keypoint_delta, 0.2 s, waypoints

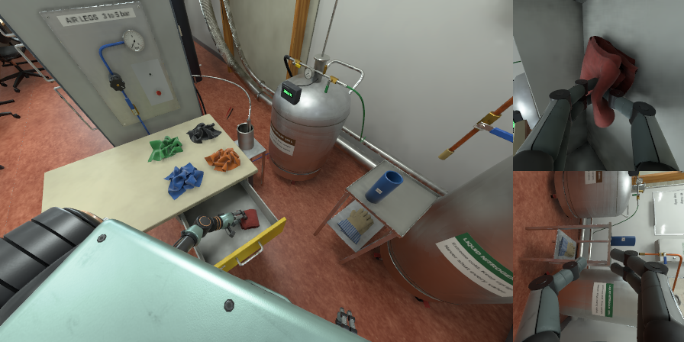R 294 775 -23, 34 17 92, 6 -99 16, 34, tips 0 -26 145, 12 25 146, -12 25 146. L -68 848 361, 66 62 42, -52 79 -33, 1, tips 0 12 146, 12 -6 148, -12 -7 147. Base. Head 22 52. Camera 1495, 0 79 61, 100 0 0

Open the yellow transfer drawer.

R500500500500500500500500500t500500500i500500500m500499500 L504495503493508495489516493t500475487i500523488m500521489 B500500500 E500500
